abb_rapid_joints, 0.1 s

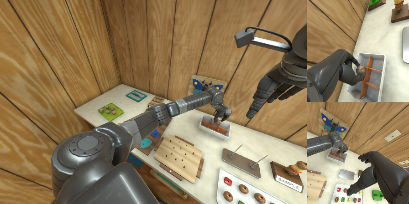R joints 119 13 -81 95 -98 97 -99, 436 31 391, 0 0 -100, 100 0 0, 96, tips 15 -12 123, 21 106 124, 4 106 125, -13 107 122, -28 104 102. L joints 66 17 -50 58 56 -66 -8, 654 104 92, -1 1 -100, -81 58 1, 15, tips 15 -26 124, 15 -67 126, 6 -45 63, -10 -42 56, -22 -41 51. Torso joints 342. Base. Head 47 38. Camera 58 65 586, 53 58 -62, 73 -68 -1
T_ROB_R: MoveAbsJ [119.0,13.1,-81.3,95.2,-98.0,97.4,-99.1], vmax, fine, tool0;
T_ROB_R: g_MoveTo 96.0;
T_ROB_R: Set_thumb [15.0,-12.0,123.1];
T_ROB_R: Set_index [21.1,105.6,124.2];
T_ROB_R: Set_middle [4.0,106.3,125.3];
T_ROB_R: Set_ring [-12.5,106.7,121.6];
T_ROB_R: Set_little [-28.1,104.4,102.2];
T_ROB_L: MoveAbsJ [65.6,16.8,-49.8,58.3,56.1,-65.7,-7.5], vmax, fine, tool0;
T_ROB_L: g_MoveTo 14.9;
T_ROB_L: Set_thumb [15.1,-26.2,124.3];
T_ROB_L: Set_index [14.9,-67.4,125.6];
T_ROB_L: Set_middle [6.3,-44.9,62.9];
T_ROB_L: Set_ring [-9.8,-42.0,56.2];
T_ROB_L: Set_little [-21.6,-41.0,51.1];
Set_torso [341.6];
Set_base [0.0,0.0,0.0];
Set_head [47.0,37.5];

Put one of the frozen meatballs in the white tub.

T_ROB_R: MoveAbsJ [119.0,13.1,-81.3,95.3,-97.9,97.5,-99.1], vmax, fine, tool0;
T_ROB_L: MoveAbsJ [69.5,8.9,-50.2,45.7,54.4,-62.0,-8.5], vmax, fine, tool0;
T_ROB_L: g_MoveTo 0.6;
T_ROB_L: Set_thumb [15.4,-36.8,121.9];
T_ROB_L: Set_index [16.5,-56.5,123.2];
T_ROB_L: Set_middle [6.3,-45.0,62.8];
T_ROB_L: Set_ring [-10.3,-41.5,56.8];
T_ROB_L: Set_little [-20.9,-40.2,51.8];
Set_base [-0.1,0.1,0.0];
